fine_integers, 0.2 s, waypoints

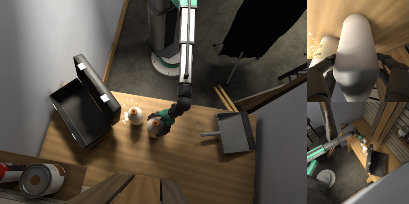R 721 -728 138, -7 -66 -75, 99 -11 0, 89, tips 18 -55 147, 18 50 147, -18 47 147, -18 -53 147. Camera 909 -851 1336, -25 16 -95, 57 82 -2
72069,-72785,13794,19092,17159,-7152,8878,1843,-5505,14734,1842,4972,14669,-1842,4711,14670,-1842,-5257,14651

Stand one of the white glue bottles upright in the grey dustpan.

72228,-72801,15446,19098,17163,-7150,7404,1845,-2790,14627,1842,667,13858,-1842,640,13773,-1842,-827,13946
